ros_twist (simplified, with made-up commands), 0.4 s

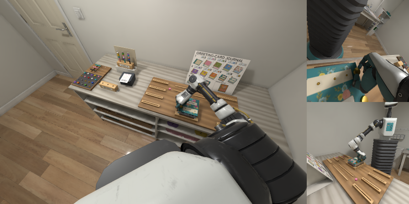R 339 -390 84, 0 0 -100, -7 100 0, 9, tips 17 30 107, 18 63 108, 7 44 63, -10 42 56, -22 42 51. Base. Head -25 55. Camera 56 -35 733, 52 -24 -82, -42 -91 0

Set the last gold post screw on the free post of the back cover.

twist: {linear: {x: -0.002, y: -0.009, z: -0.003}, angular: {x: -0.01, y: 0.01, z: -1.64}}
gripper: {position: 0.000}
thumb: {thumb_x: 0.000, thumb_y: 0.000, thumb_z: 0.000}
index: {index_x: 0.000, index_y: 0.000, index_z: 0.000}
middle: {middle_x: 0.000, middle_y: 0.000, middle_z: 0.000}
ring: {ring_x: 0.000, ring_y: 0.000, ring_z: 0.000}
little: {little_x: 0.000, little_y: 0.000, little_z: 0.000}
cmd_vel: {linear: {x: 0.000, y: 0.000}, angular: {z: 0.000}}
head: {pan: 0.00, tilt: 0.00}
